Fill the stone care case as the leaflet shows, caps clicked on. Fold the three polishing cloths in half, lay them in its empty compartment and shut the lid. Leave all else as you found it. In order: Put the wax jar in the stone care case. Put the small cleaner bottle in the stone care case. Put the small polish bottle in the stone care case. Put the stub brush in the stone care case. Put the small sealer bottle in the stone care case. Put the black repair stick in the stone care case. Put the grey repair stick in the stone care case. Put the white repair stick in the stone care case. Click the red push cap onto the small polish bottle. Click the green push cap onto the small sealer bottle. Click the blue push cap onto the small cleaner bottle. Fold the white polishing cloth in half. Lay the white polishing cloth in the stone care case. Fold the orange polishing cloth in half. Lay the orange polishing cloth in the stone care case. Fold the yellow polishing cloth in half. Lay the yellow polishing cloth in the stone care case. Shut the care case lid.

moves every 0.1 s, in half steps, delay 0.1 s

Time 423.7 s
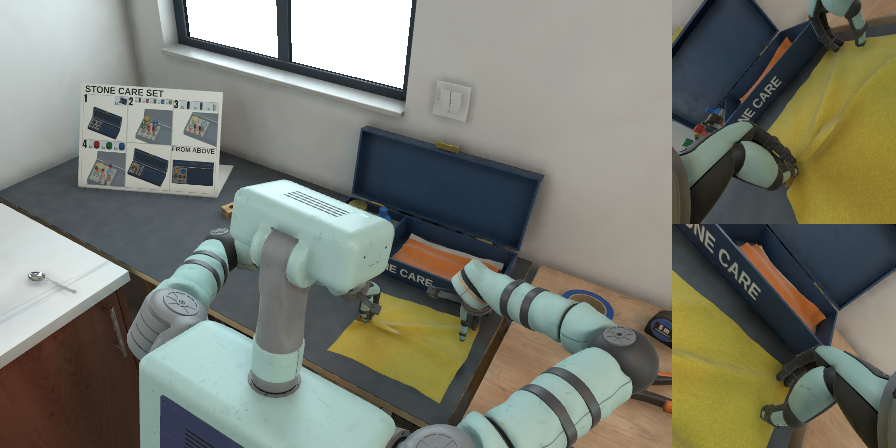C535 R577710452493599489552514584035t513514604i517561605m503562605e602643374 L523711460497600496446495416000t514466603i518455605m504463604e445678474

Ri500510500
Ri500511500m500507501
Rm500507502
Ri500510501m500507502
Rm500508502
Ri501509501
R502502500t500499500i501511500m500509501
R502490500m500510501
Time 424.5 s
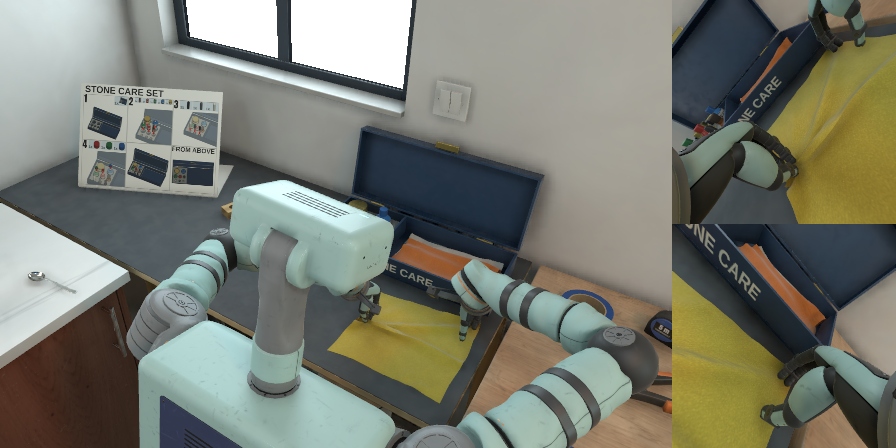C535 R577710452493599489552513584039t513514604i518565605m503565605e602643374 L523711460497600496446495416000t514466603i518455605m504463604e445678474

R499478494498502500500i501510500
R486476474t500499500i500501500m500503500
R470480452i500494500m500496499
R464490439i499492500m500494499
R464498437
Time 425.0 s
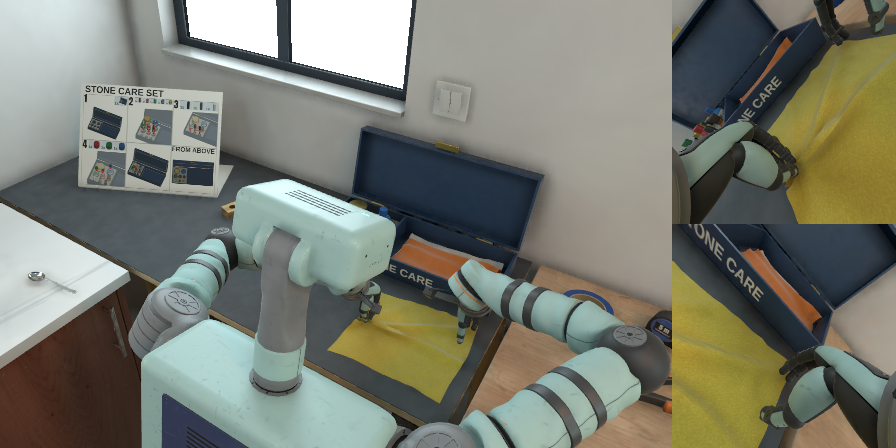C535 R572706444493599489553513584044t513513604i518569605m503569605e604639369 L523711460497600495446495416000t514466603i518455604m504463604e445678474

R473508454m500497500
R484516476
R492518489
R497516494
hold
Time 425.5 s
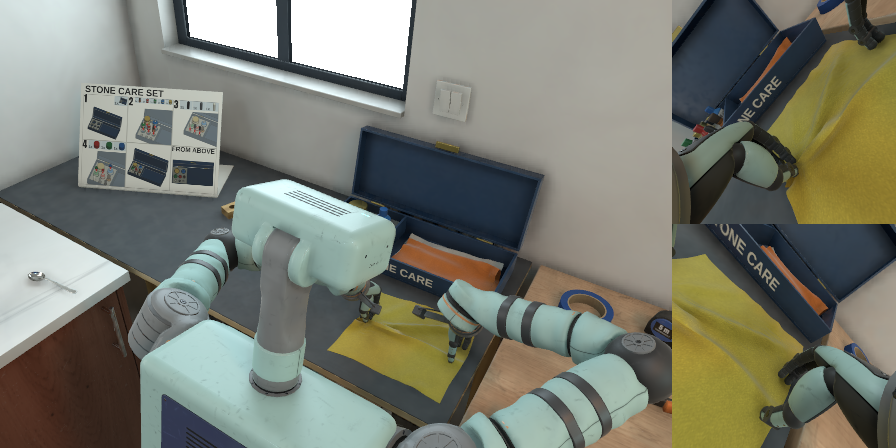C535 R568710437493599488553514584041t513513604i517566605m503566605e605640368 L523711460497600495446494416000t514466603i518455604m504463604e445678474

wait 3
Ri501500500
hold
R498500498
hold
R497500494
R495500491
R492500487
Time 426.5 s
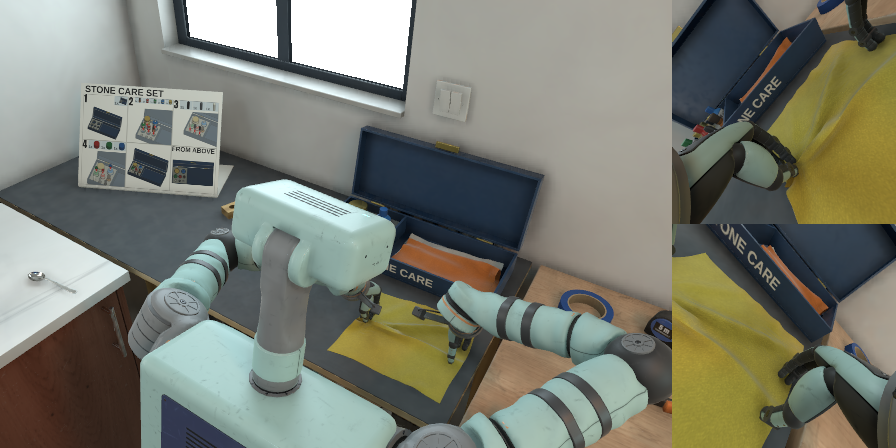C535 R568710437493599488553513584042t513513604i518567605m503567605e605640367 L523711460497600495446494416000t514466603i518455604m504463604e445678474

R492500487i500499500
R492500487m501497500
R492500487m501496500
R492500487
R492498489m500495500
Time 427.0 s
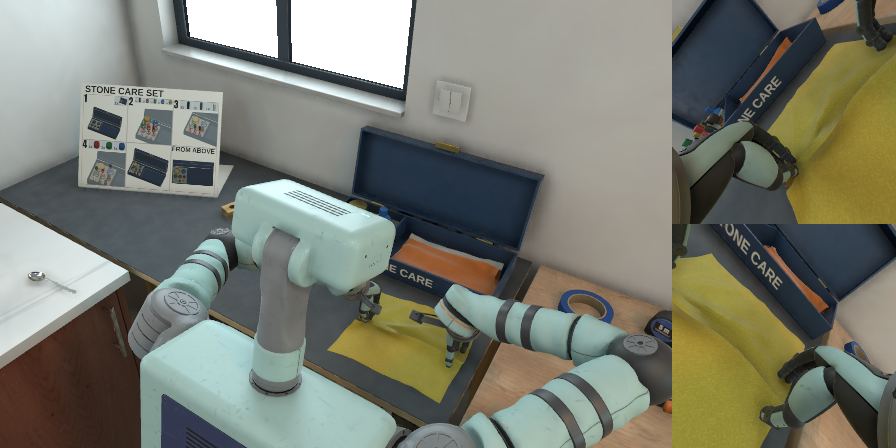C535 R566710434493599488553513584042t513513604i518566605m504569605e605640367 L523711460497600495446495416000t514466603i518455604m504463604e445678474

R495498493
hold
hold
R498494498506500497500t500498500i499502500m499500500
R497492496513498492500m499501500
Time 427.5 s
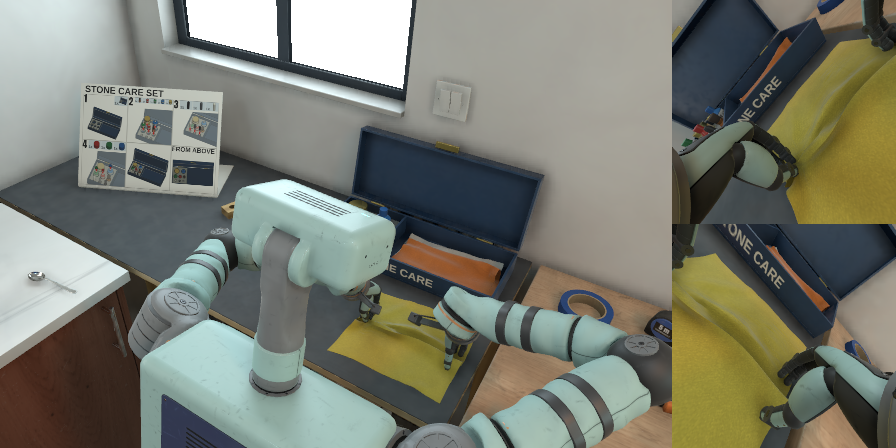C535 R566710433493599489553513584040t513513604i518566605m504564605e605639366 L523711460497600495446495416000t514466603i518455604m504463604e445678474

R500494500519498489500m500503500
R501498506522500486500
R501502506519500489500
R500502502513500492500m500501500
R500502500
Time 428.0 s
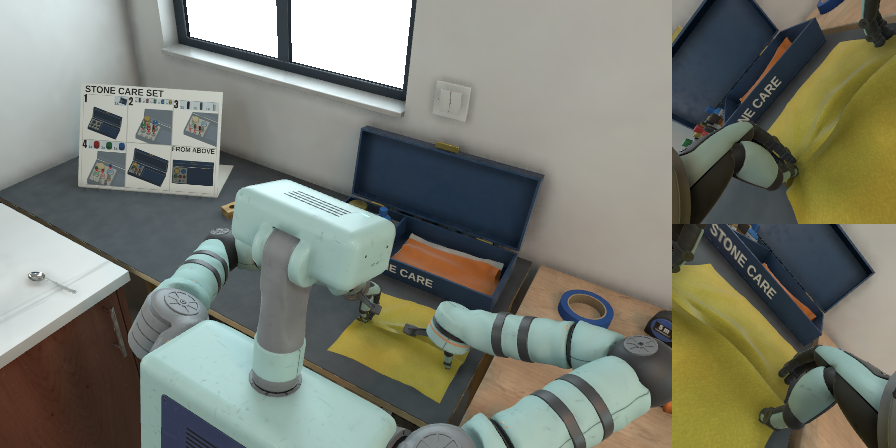C535 R566710435503600505553494585044t512511604i517568605m504567605e605640367 L523711460497600495446495416000t514466603i518455604m504463604e445678474

R498504498
hold
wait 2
Rt501500500
hold
R500502498502500500500
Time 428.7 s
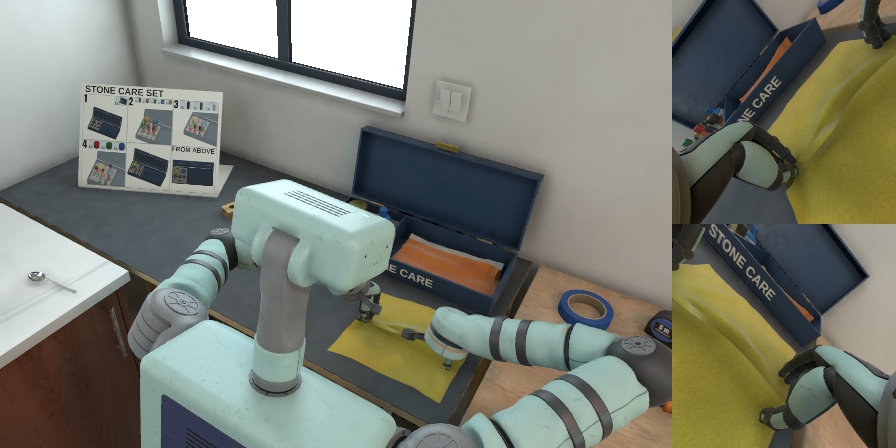C535 R566711435504600507553492584044t512511604i517568605m504567605e605641367 L523711460497600496446495416000t514466603i518455604m504463604e445678474

hold
Rt501503500i500498500m500499500
Rt501511499i500493499m500496499
R500502500t501503500i500498500m500499500
Rt501513498i500493499m500496499
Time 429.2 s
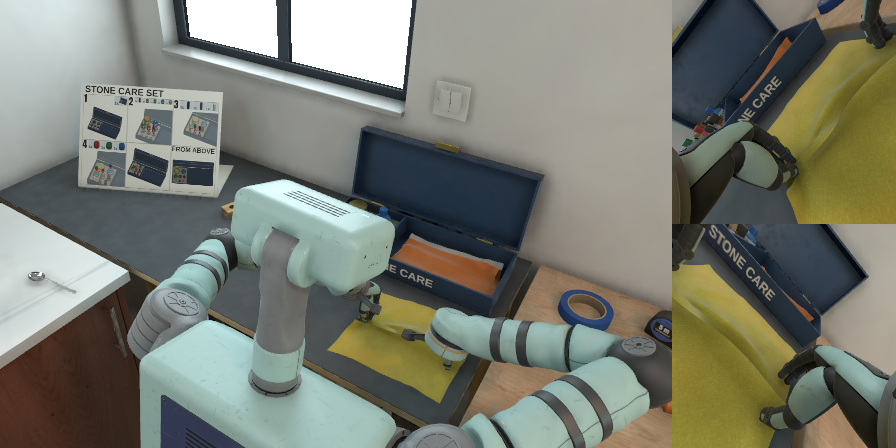C535 R566711435504600507553492584039t512513604i517563605m504565605e605641367 L523711460497600496446495416000t514466603i518455604m504463604e445678474

Rt500500501i500500501m500498500
Rt501508500i500496500
R500502500t501516497i500491498m500495499
R500504500t500501500i500501500m500500501
Rt501502500i500501500
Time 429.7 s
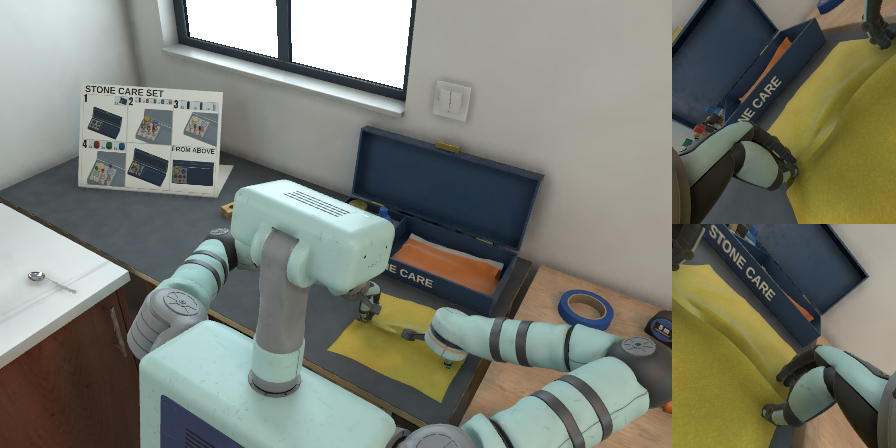C535 R566711435504600507553492585026t512520604i517556604m504561604e605641367 L523711460497600496446495416000t514466603i518455604m504463604e445678474

R502500502i500505501m500500501
Ri500501501m500499500
Rt501507499i500496500m500497499
Rt500501500i500499500m500497500
Rt501508499i500496499m500497499
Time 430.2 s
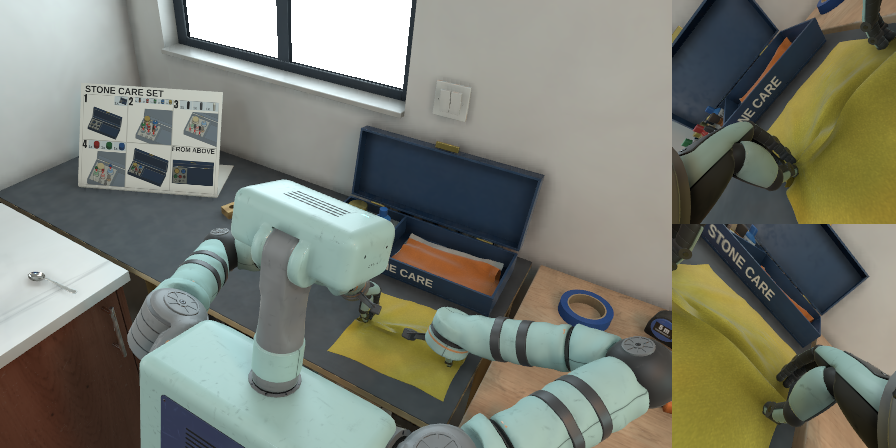C535 R566711435504600507553492584028t513519604i517558605m504560605e605641367 L523711460497600496446495416000t514466603i518455604m504463604e445678474

R500502500t501517496i500491498m500494499
Rt500500501i500499500m500498500
Rt501510498i500494499m500496499
R500500500t500494502i500504501m500501501
Rt500497501i500502501
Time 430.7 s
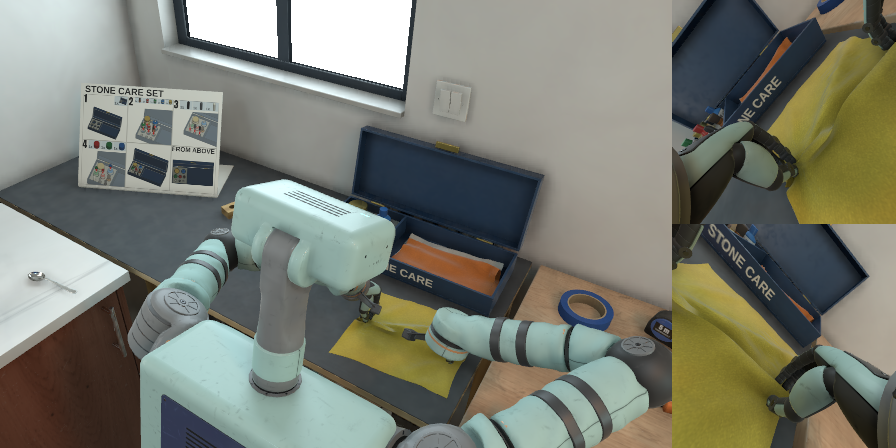C535 R567711435504600507553492584016t513526603i517553604m504555604e605641367 L523711460497600495446495416000t514466603i518455604m504463604e445678474

Rt501505499i500497500m500498500
R500502500t500498501i500501500m499500500
Rt501507499i500495499m500497499
R500500500t500497501i500501500m500499500
Rt500504499i500497499
